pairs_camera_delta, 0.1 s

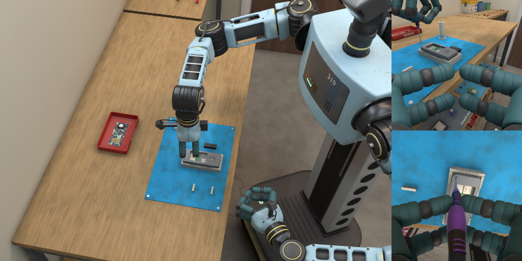R -17 52 1291, 3 61 79, 1 -79 61, 3, tips 18 -10 107, 19 9 107, -19 5 109, -19 -4 109. L 147 169 1213, -42 -64 65, 91 -33 26, 3, tips 19 10 109, 19 -10 109, -19 -10 109, -19 10 109. Base. Camera 1135, 0 -62 -79

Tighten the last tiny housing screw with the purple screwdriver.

R: position x=-5 y=-9 z=+7 rotation rx=+0.1 ry=-23.7 rz=-30.3 grip=-3 thumb thumb_x=-1 thumb_y=+10 thumb_z=-7 index index_x=+9 index_y=-15 index_z=-14 middle middle_x=+0 middle_y=-18 middle_z=-16 ring ring_x=+0 ring_y=+18 ring_z=-17 | L: position x=+0 y=+0 z=+0 grip=-1 thumb thumb_x=+0 thumb_y=+0 thumb_z=-1 index index_x=+0 index_y=+0 index_z=+0 middle middle_x=+0 middle_y=+0 middle_z=+0 ring ring_x=+0 ring_y=-1 ring_z=+0
